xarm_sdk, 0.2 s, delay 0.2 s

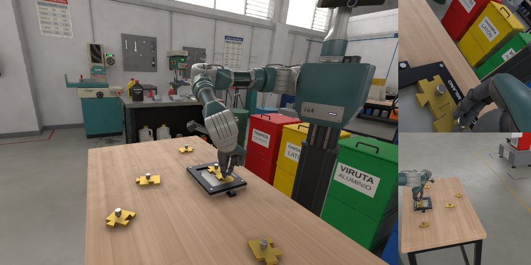R 428 -138 38, -4 -3 -100, -96 -26 5, 6, tips 15 35 124, 24 57 126, 6 56 125, -10 43 56, -22 42 51. Base. Camera 907 217 362, -66 -68 -31, -73 69 4
arm.set_servo_cartesian([427.7, -138.2, 37.7, 177.4, -1.3, -74.8])
arm.set_gripper_position(52)
arm.move_thumb(14.6, 35.5, 124.1)
arm.move_index(24.0, 56.7, 125.7)
arm.move_middle(5.9, 56.1, 125.0)
arm.move_ring(-10.0, 42.8, 55.9)
arm.move_little(-21.8, 41.6, 51.1)
base.move(0.0, 0.0, 0.0)

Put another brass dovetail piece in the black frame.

arm.set_servo_cartesian([427.8, -138.1, 37.5, 177.5, -1.3, -74.8])
arm.set_gripper_position(150)
arm.move_thumb(14.4, 29.2, 124.3)
arm.move_index(24.1, 64.5, 125.6)
arm.move_middle(5.9, 63.4, 125.3)
arm.move_ring(-10.1, 42.5, 57.8)
arm.move_little(-21.2, 40.6, 52.0)
